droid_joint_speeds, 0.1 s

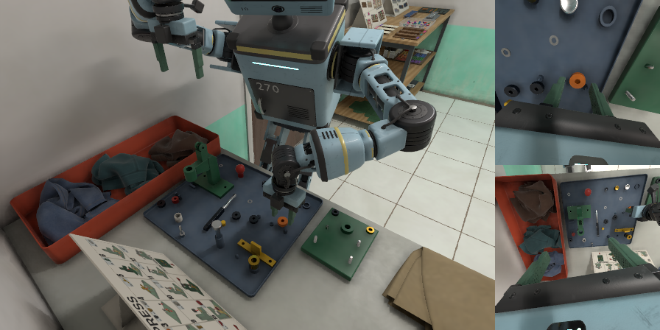R joints 142 24 -77 81 -68 116 -115, 483 -123 442, 0 0 -100, 0 100 0, 110. L joints 111 39 -102 99 84 -76 52, 509 193 49, 0 0 -100, 15 99 0, 46. Torso joints 412. Base. Camera 1013 390 701, -65 -40 -64, -49 87 -5

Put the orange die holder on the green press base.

[0.00, 0.00, 0.00, 0.00, 0.00, 0.00, 0.00, 0.00, -0.10, -0.03, -0.03, -0.06, -0.08, 0.08, 0.00, 0.58, 0.000, 0.000, 0.000, 0.00]
